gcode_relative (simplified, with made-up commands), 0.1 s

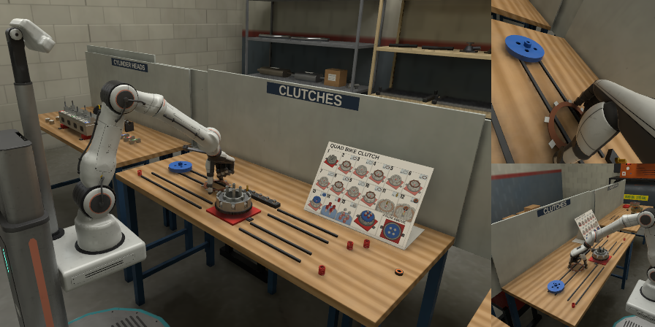R 639 65 19, 0 1 -100, 85 52 1, 85, tips 22 -7 177, 22 136 180, 9 62 106, -14 57 94, -30 56 85. Base. Camera -361 -1243 755, 62 69 -36, 75 -66 2

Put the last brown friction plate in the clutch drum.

G91 G1 X0.0 Y0.0 Z0.0 A0.0 B0.0 C0.0 S81.2
M100 (thumb) 0.0 2.9 -0.1
M100 (index) 0.1 -1.1 -0.3
